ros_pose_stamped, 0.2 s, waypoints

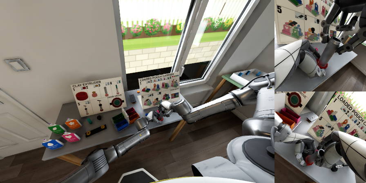R 499 -314 104, 0 -1 -100, 98 18 0, 32, tips 15 26 134, 26 74 135, 7 75 134, -11 47 60. L 501 -312 17, -21 -80 -57, -97 25 0, 26, tips 14 -20 134, 16 -75 136, 7 -48 68, -11 -47 60. Camera 135 -22 745, 71 -16 -69, -22 -98 0
right_pose: {position: {x: 0.4990, y: -0.3139, z: 0.1038}, orientation: {x: 0.641, y: 0.767, z: -0.005, w: 0.004}}
right_gripper: {position: 0.0322}
right_thumb: {thumb_x: 0.0145, thumb_y: 0.0259, thumb_z: 0.1339}
right_index: {index_x: 0.0259, index_y: 0.0738, index_z: 0.1350}
right_middle: {middle_x: 0.0070, middle_y: 0.0747, middle_z: 0.1342}
right_ring: {ring_x: -0.0111, ring_y: 0.0468, ring_z: 0.0605}
left_pose: {position: {x: 0.5007, y: -0.3118, z: 0.0165}, orientation: {x: 0.542, y: -0.700, z: 0.284, w: 0.368}}
left_gripper: {position: 0.0257}
left_thumb: {thumb_x: 0.0136, thumb_y: -0.0200, thumb_z: 0.1339}
left_index: {index_x: 0.0164, index_y: -0.0754, index_z: 0.1357}
left_middle: {middle_x: 0.0070, middle_y: -0.0483, middle_z: 0.0676}
left_ring: {ring_x: -0.0108, ring_y: -0.0470, ring_z: 0.0603}

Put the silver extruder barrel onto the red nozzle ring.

right_pose: {position: {x: 0.4988, y: -0.3140, z: 0.1047}, orientation: {x: 0.452, y: 0.892, z: 0.004, w: 0.000}}
right_gripper: {position: 0.0324}
right_thumb: {thumb_x: 0.0150, thumb_y: 0.0258, thumb_z: 0.1339}
right_index: {index_x: 0.0259, index_y: 0.0748, index_z: 0.1350}
right_middle: {middle_x: 0.0070, middle_y: 0.0752, middle_z: 0.1347}
right_ring: {ring_x: -0.0111, ring_y: 0.0448, ring_z: 0.0645}
left_pose: {position: {x: 0.5007, y: -0.3116, z: 0.0169}, orientation: {x: 0.541, y: -0.703, z: 0.282, w: 0.365}}
left_gripper: {position: 0.0107}
left_thumb: {thumb_x: 0.0186, thumb_y: -0.0394, thumb_z: 0.1310}
left_index: {index_x: 0.0194, index_y: -0.0553, index_z: 0.1305}
left_middle: {middle_x: 0.0070, middle_y: -0.0484, middle_z: 0.0675}
left_ring: {ring_x: -0.0108, ring_y: -0.0471, ring_z: 0.0603}
